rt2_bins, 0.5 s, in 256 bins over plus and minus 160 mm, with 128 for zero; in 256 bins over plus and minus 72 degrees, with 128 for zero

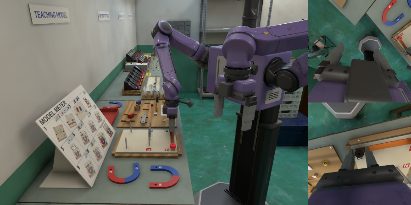R 380 -119 38, 0 0 -100, 55 84 0, 34. L 464 316 277, 0 0 -100, 0 -100 0, 94. Base. Camera 947 730 558, -45 -82 -35, -87 49 -2

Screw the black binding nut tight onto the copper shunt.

0 128 128 128 128 128 231 163 128 128 128 128 128 128 0 128 128 128
